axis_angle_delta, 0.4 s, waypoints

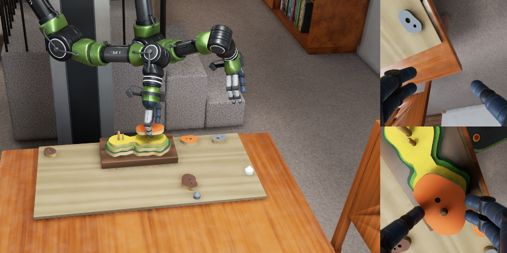R 454 220 121, -1 1 -100, -94 34 1, 50, tips 0 -33 145, 12 34 146, -12 34 146. L 351 543 165, 20 24 -95, -86 51 -5, 71, tips 0 45 145, 12 -43 147, -12 -43 147. Camera 1977 28 1096, -83 17 -54, 18 98 4

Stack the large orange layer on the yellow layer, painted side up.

right position: 0.0 0.0 -1.3; gripper: 3.6; thumb: 0.0 1.3 -0.3; index: 0.0 -1.1 -0.2; middle: 0.0 -1.1 -0.2
left position: 0.0 0.0 0.0; rotation: -0.03 -0.80 0.60 0.1; gripper: 7.1; thumb: 0.0 0.0 0.0; index: 0.0 0.0 0.0; middle: 0.0 0.0 0.0
